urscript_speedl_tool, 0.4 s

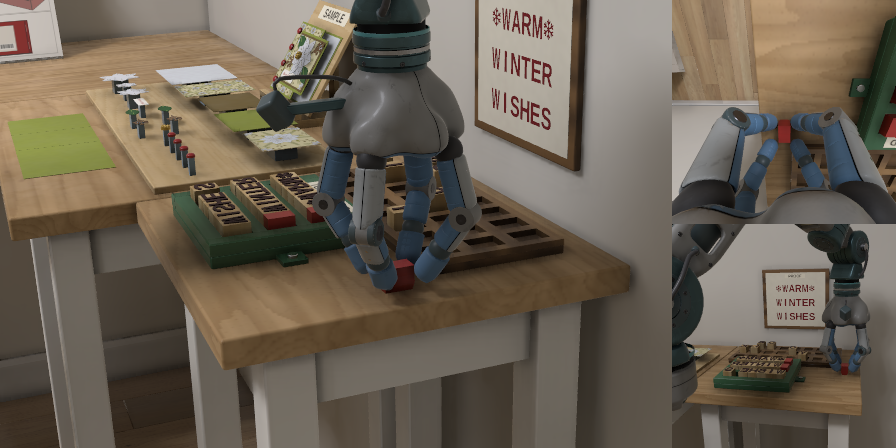R 38 308 801, 0 100 0, 42 0 91, 32, tips 0 -26 158, 26 0 157, 0 26 157, -26 0 158. Base. Camera 337, -1 33 94, 100 4 0

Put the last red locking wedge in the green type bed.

speedl(in_tool([0.000, 0.000, 0.000, 0.00, 0.00, 0.00]), a=5)
rq_move(239)
set_thumb([0.000, 0.016, 0.000])
set_index([-0.014, 0.000, 0.000])
set_middle([0.000, -0.012, 0.000])
set_ring([0.017, 0.000, -0.002])
set_base([0.000, 0.000, 0.000])
